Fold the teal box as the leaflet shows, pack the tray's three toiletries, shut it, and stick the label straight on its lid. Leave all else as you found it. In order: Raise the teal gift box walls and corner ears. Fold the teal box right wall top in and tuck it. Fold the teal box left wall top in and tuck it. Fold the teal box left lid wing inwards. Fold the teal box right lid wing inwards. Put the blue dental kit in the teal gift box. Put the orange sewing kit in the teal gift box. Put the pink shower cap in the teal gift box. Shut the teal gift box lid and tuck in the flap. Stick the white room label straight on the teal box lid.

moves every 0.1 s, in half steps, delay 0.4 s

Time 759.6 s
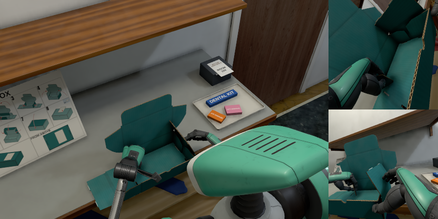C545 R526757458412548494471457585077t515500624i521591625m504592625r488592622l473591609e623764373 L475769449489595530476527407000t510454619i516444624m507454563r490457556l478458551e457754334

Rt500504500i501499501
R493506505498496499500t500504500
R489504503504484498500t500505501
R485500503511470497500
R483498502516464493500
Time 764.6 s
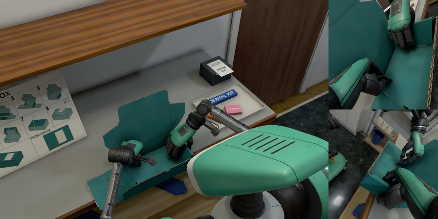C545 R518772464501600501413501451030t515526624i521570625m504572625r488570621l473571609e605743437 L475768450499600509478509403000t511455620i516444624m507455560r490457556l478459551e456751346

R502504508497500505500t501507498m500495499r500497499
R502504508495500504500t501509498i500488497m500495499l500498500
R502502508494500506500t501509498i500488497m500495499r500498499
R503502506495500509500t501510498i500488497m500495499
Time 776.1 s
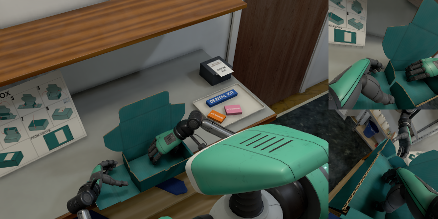C545 R500773462485596523413498452066t515507624i523591626m504586625r488586621l472588609e601747434 L460763433572556541549501413083t515502625i521404625m504405626r487403622l473407608e472764321

Rt503512499i501492500
Rt504505500i503493500m500501500
Rt504502500i503494500m500502500
Rt504499501m500503500
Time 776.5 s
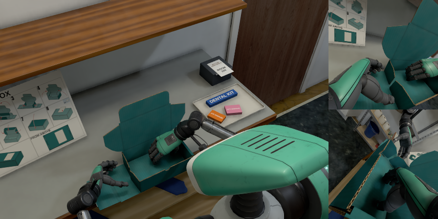C545 R501774461485596523413498451060t512512624i519592626m504582625r488586621l472588609e601746434 L461763433572556540549500413083t515502625i521404625m504405626r487403622l473407608e472764320

Rt504497501
Rt504496501i503496501 L497502505
Rt504495501i503497501m500501500
hold
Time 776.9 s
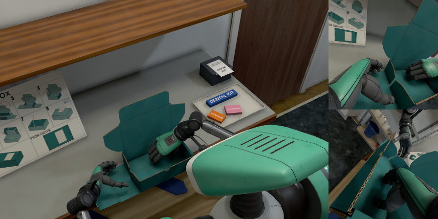C545 R500774461485596523413498451055t511516623i518591625m504583625r488586621l472588609e601747434 L460764433572556540549500413083t515502625i521404625m504405626r487403622l473407608e472764320

Rt504494501
hold
R505536503 Li500501500l499499500
Ri503498501 L501502475501500498500t500495500i500506500m500506500r500506500l500507502
L503504432504500493500t500489500i500512500m500511500r500512500l500513502
Rt504494501 L506506399503502490500t500489500i500512500m500511500r500512500l500510501
L508504391504502489500t500490500i500512500m500512500r500512500
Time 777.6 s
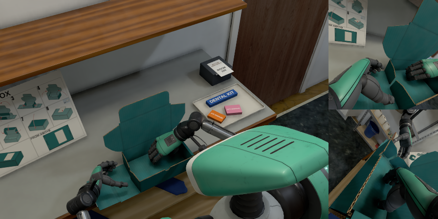C545 R500774461485596523413498451057t511515624i518590625m504585625r488586621l472588609e601747434 L460764433572556540549500413083t515502625i521404625m504405626r487403622l473407608e472764320

R505536503 L508504391506504490500t500490500i500505500m500505500r500505500l500503500
L508506391506504490500t500492500i500505500m500505500r500505500l500503500e561488422
Ri503499500m500501500 L504528405506504485500t500497500i500503500m500504500r500504500
L497562429508506479500t500501500i500501500m500501500
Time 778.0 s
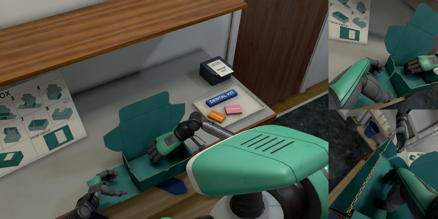C545 R500774461485596523413498451057t511515624i518590625m504585625r488586621l472588609e601747434 L461764420574553541549500413063t515493625i521415625m504414626r487414622l473418610e476764309

L490592457511506477500t500493499i500504499m500503499
L483606481512506475500t500498500i500501500m500501500
L476586514509504480500t500495499i500503500m500503499
L465548544504502489500t500502500i500499500m499500500
